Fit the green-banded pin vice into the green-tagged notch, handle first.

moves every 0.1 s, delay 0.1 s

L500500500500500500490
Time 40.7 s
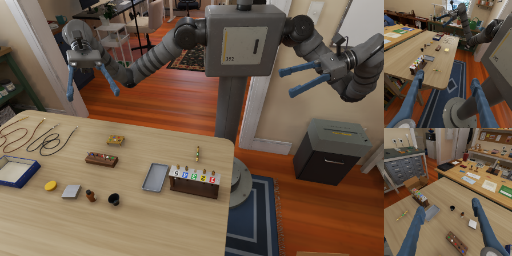C543 R421591387536549421417478449124e418627483 L580593408411545507508500600124e678625443

L495506497501499502500
L488514492502496506479
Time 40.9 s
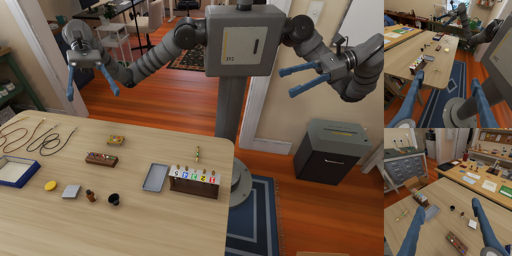C543 R421591387536549421417478449124e418627483 L580593408411545507508500600124e678625443

L479525487504493510500
L472534484505490514490
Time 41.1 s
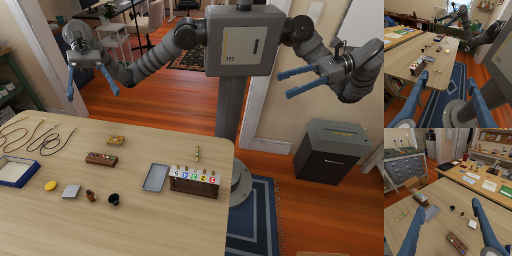C543 R421591387536549421417478449124e418627483 L577597406409540505505499600103e676630446

L468540482506488516500
L467543483506486517490e460554547
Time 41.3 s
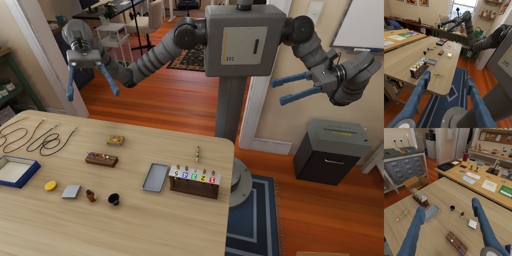C543 R421591387536549421417478449124e418627483 L573602403406534502501496600093e674634448

L468543484507485516500e456551552
L469543485507483515489
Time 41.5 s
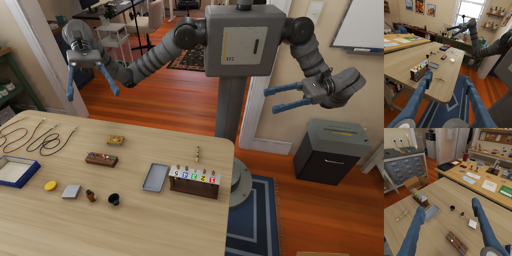C543 R421591387536549421417478449124e418627483 L566611400403522494491491599083e663648460

L468542486507482513500
L467541487507480510490
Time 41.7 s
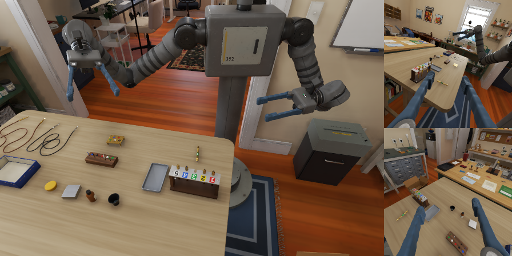C543 R421591387536549421417478449124e418627483 L562617398402516487485487598072e659652465

L466539488508479506500
L465537490509478502490e451520543
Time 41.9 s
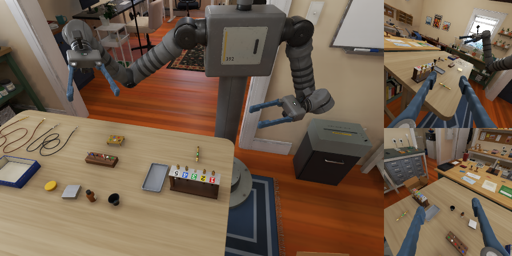C543 R421591387536549421417478449124e418627483 L554625395404510474472480594062e648660478

L465533492510479497500e450516535
L466530493510480494490
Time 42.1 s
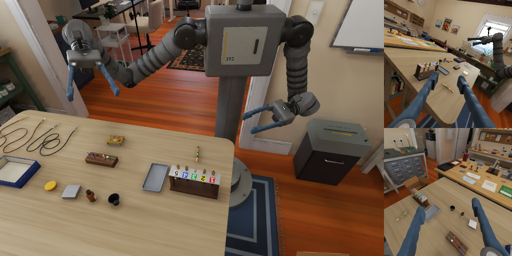C543 R421591387536549421417478449124e418627483 L550630394407511465464476590051e644662482

L467526494511481492500
L471523494510482491500
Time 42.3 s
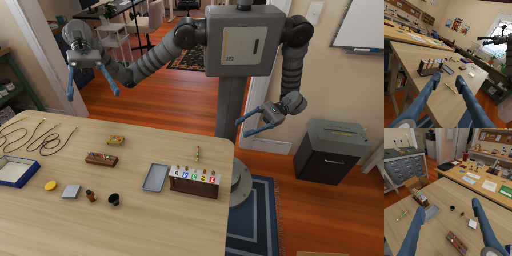C543 R421591387536549421417478449124e418627483 L542636393413519454450471582041e631665489

L480515496508487493500
hold
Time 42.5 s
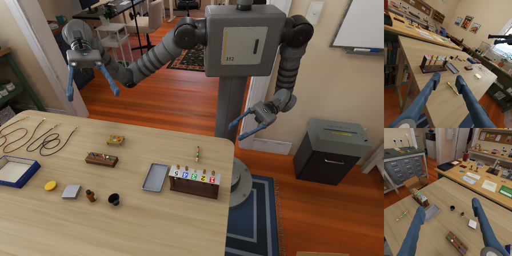C543 R421591387536549421417478449124e418627483 L539639392418524448443470577041e626666490

hold
hold
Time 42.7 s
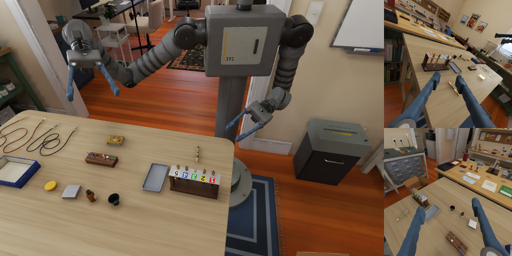C543 R421591387536549421417478449124e418627483 L537640392420527446440469573041e621666491

hold
L499499501496500502483
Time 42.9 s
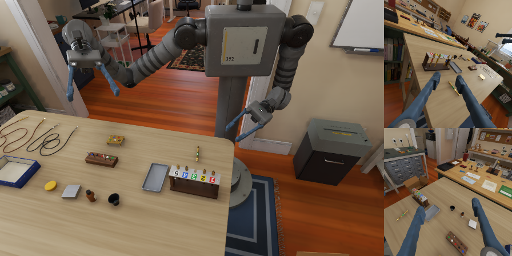C543 R421591387536549421417478449124e418627483 L537640392420527446440469573041e621666491

L498497502491500504500
L497496504485499507500
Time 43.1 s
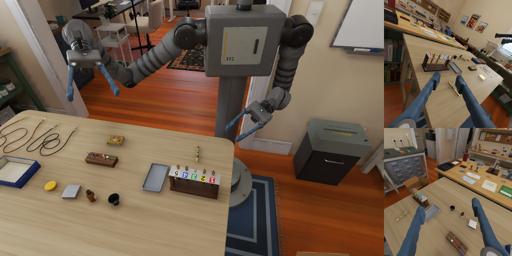C543 R421591387536549421417478449124e418627483 L537640392420524445440471575041e622666493

L496494505482499509500
L496492506480499512500
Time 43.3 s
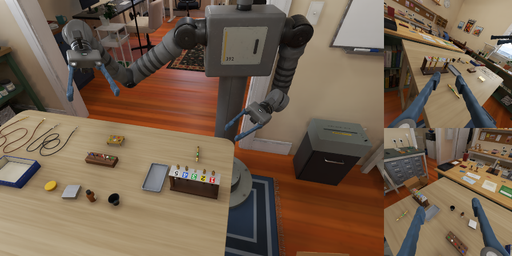C543 R421591387536549421417478449124e418627483 L536639393419514443441476577041e623665498

L497489506479499513500
L498487506480499513500
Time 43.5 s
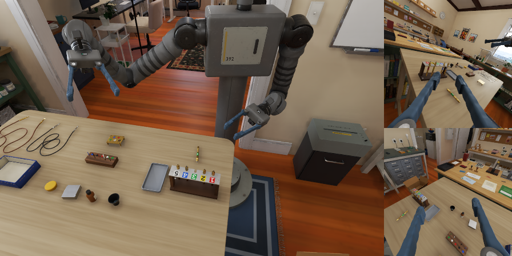C543 R421591387536549421417478449124e418627483 L536638394419505442442480579041e624665500

L499485505482500513500e542494487
L500483504486500514500e539495480
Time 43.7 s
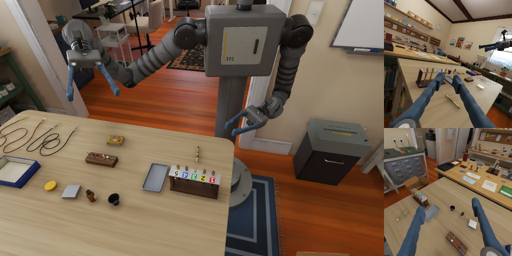C543 R421591387536549421417478449124e418627483 L535634395419489442444486581024e632663500

L502483500491499515500e520498486
L503481497496498517500e491502503
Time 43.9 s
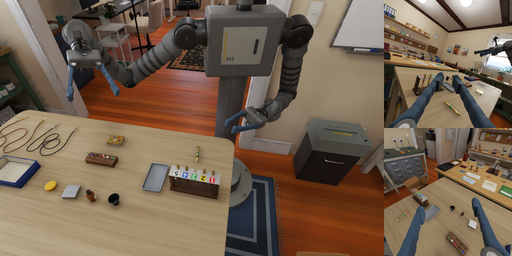C543 R421591387536549421417479449124e418627483 L535632396420480443445487582024e636663498

L504480494501497519500e466505517
L504480492506497521500
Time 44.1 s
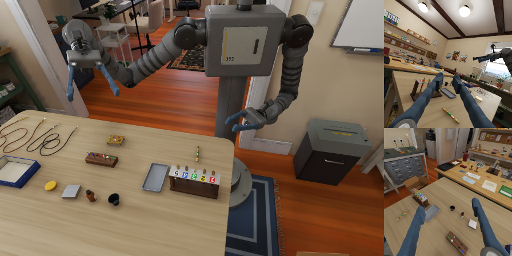C543 R421591387536549421417478449124e418627483 L536629395423472443445483582024e637663497

L504485490511497520500
L502491488515498517500
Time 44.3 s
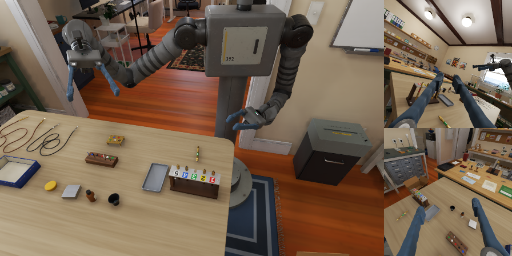C543 R421591387536549421417478449124e418627483 L537626393429464439447470579024e626664502

L499498486518501513500
L495502486520505510500
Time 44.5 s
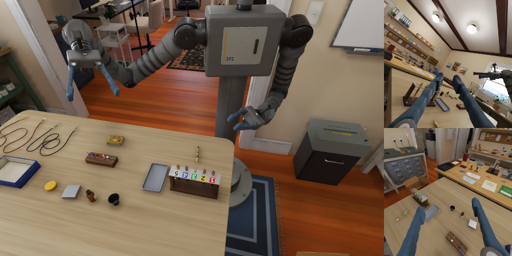C543 R421591387536549421417478449124e418627483 L537625391432465435450458575024e626664501

L492507487518507504500
L492512489516507499500
